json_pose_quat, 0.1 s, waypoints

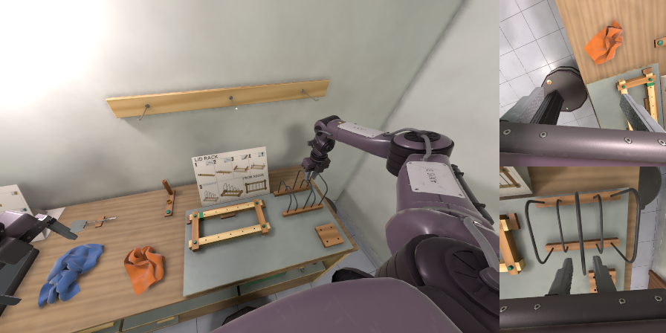R 511 -518 257, 0 0 -100, -17 -99 0, 28. L 398 325 474, 0 0 -100, 84 -54 0, 110. Base. Camera 131 -33 867, 65 -28 -70, -39 -92 0
{"right": {"position": [0.511, -0.518, 0.257], "rotation": [0.001, 0.996, -0.084, 0.001], "gripper": 0.028}, "left": {"position": [0.398, 0.325, 0.474], "rotation": [0.000, -0.878, -0.478, 0.000], "gripper": 0.110}, "base": [0.000, 0.000, 0.000]}

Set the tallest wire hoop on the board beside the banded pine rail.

{"right": {"position": [0.511, -0.518, 0.250], "rotation": [0.001, 0.996, -0.085, 0.001]}, "left": {"position": [0.399, 0.325, 0.474], "rotation": [0.000, -0.878, -0.478, -0.001]}}
